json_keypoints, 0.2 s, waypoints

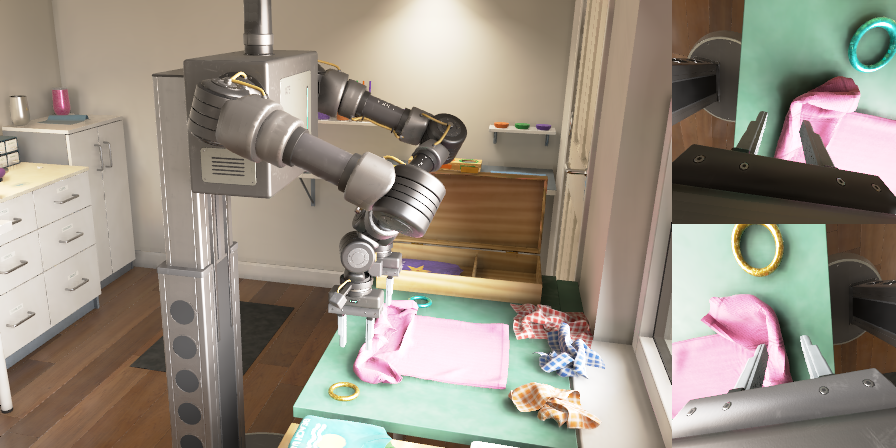R 298 -119 54, 0 0 -100, -100 1 0, 46. L 299 117 54, 0 0 -100, 100 -1 0, 46. Base. Camera 572 -1392 742, -23 92 -31, 97 25 1
{"right": {"points": [297.4, -118.8, 173.6, 331.1, -118.9, 53.7, 264.9, -118.1, 53.4]}, "left": {"points": [299.8, 116.3, 173.8, 332.6, 116.5, 53.7, 266.2, 116.9, 53.9]}, "base": [0.0, 0.0, 0.000]}

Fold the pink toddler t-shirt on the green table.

{"right": {"points": [303.2, -123.9, 205.5, 336.5, -124.3, 85.5, 270.4, -123.5, 85.4]}, "left": {"points": [305.9, 120.6, 205.6, 338.5, 120.9, 85.5, 272.1, 121.2, 85.8]}}
